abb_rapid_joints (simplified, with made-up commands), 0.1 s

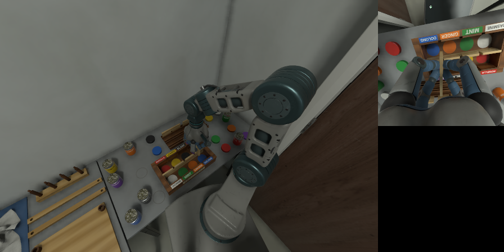R joints 56 -84 0 133 -2 51 -25, 370 -16 134, -7 -2 -100, 58 81 -6, 11, tips 0 -14 156, 16 0 156, 0 16 157, -14 0 157. Torso joints 542. Base. Camera 13 139 759, 61 -20 -77, -31 -95 0
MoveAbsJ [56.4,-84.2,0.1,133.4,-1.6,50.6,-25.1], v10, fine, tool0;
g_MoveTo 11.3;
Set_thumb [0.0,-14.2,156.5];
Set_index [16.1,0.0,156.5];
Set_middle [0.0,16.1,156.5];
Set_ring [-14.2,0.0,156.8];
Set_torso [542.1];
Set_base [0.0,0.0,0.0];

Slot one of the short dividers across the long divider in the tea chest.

MoveAbsJ [57.1,-86.4,-1.7,136.7,-1.4,49.5,-31.2], v150, fine, tool0;
g_MoveTo 0.4;
Set_thumb [0.0,-3.9,151.1];
Set_index [0.9,0.0,148.2];
Set_middle [0.0,0.8,148.3];
Set_ring [1.2,0.0,147.6];
Set_base [0.1,0.0,0.0];
